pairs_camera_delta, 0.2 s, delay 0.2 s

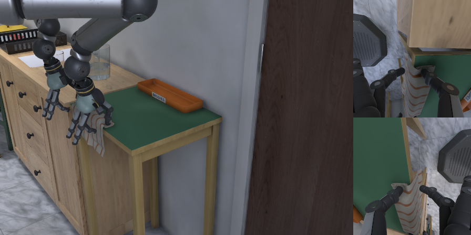R -259 27 1272, 16 75 64, -77 50 -39, 35, tips 0 -29 146, 23 102 129, 0 24 147, -23 102 129. L -396 -48 1428, 28 82 50, 74 -51 43, 34, tips 0 29 146, 23 -102 129, 0 -23 147, -23 -102 130. Base. Camera 589, 0 -90 -44

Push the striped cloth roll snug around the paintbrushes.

R: position x=-5 y=+10 z=+0 rotation rx=+8.9 ry=+6.0 rz=-9.4 grip=-7 thumb thumb_x=+0 thumb_y=+3 thumb_z=-1 index index_x=+0 index_y=+0 index_z=+0 middle middle_x=+0 middle_y=-5 middle_z=+0 ring ring_x=+0 ring_y=+0 ring_z=+0 | L: position x=-5 y=+8 z=+0 rotation rx=+9.0 ry=+3.5 rz=-11.0 grip=-12 thumb thumb_x=+0 thumb_y=-5 thumb_z=-2 index index_x=+0 index_y=+0 index_z=+0 middle middle_x=+0 middle_y=+5 middle_z=-2 ring ring_x=+0 ring_y=+0 ring_z=+0 | base forward=+0 left=+0 turn_left=+0.0
